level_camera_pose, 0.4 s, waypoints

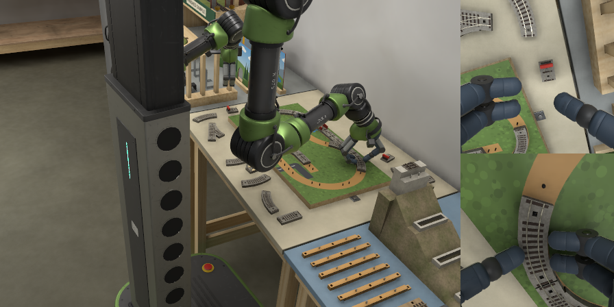R 426 788 1162, 2 100 0, -100 2 -5, 21, tips 0 -20 129, 12 18 131, -12 18 131. L 21 688 1475, 0 100 0, -5 0 100, 28, tips 0 23 130, 12 -22 131, -12 -22 131. Base. Camera 1663, 2 55 83, 100 -4 0
R607697540502600500400502495021t500500500i500500500m500500500 L505672619500600500495500600028t500500500i500500500m500500500 B500500500

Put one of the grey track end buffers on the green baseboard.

R607697540502600500400502495035t500493500i500508500m500508500
